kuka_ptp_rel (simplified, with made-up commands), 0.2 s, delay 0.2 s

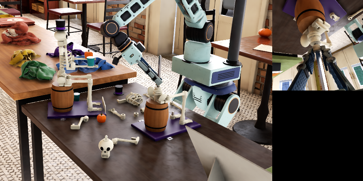R joints -20 41 -21 88 37 94 23, 420 168 233, -57 41 -71, -59 -81 0, 20. Torso joints 309. Base. Camera 1371 1295 741, -56 -75 -36, -81 59 4

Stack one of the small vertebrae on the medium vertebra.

PTP_REL {A1 0.07, A2 -0.13, A3 0.12, A4 0.02, A5 0.12, A6 0.07, A7 -0.05}
GRIP(0.0)
